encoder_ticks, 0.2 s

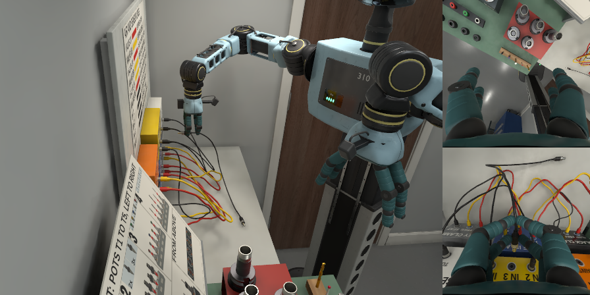R joints 55 94 -67 116 87 -78 -43, 372 -421 1099, 0 0 -100, 41 91 0, 0, tips 19 -8 130, 19 7 130, -19 10 130, -19 -14 130. L joints 91 53 -65 96 -86 116 -46, 472 269 1305, 0 0 -100, 0 -100 0, 112, tips 19 66 131, 19 -66 131, -19 -66 131, -19 66 131. Torso joints 888. Base. Camera 952 484 1646, -54 -68 -49, -80 60 5
2676,3116,1289,3369,3036,1156,1564,0,19,-8,130,19,7,130,-19,10,130,-19,-14,130,3088,2655,1307,3146,1070,3364,1527,112,19,66,131,19,-66,131,-19,-66,131,-19,66,131,888,0,0,2048

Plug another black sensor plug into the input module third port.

2679,3054,1302,3268,3021,1138,1536,0,19,-1,127,19,-3,126,-19,-1,125,-19,-3,125,3088,2657,1307,3148,1071,3364,1528,112,19,66,131,19,-66,131,-19,-66,131,-19,66,131,888,0,0,2048
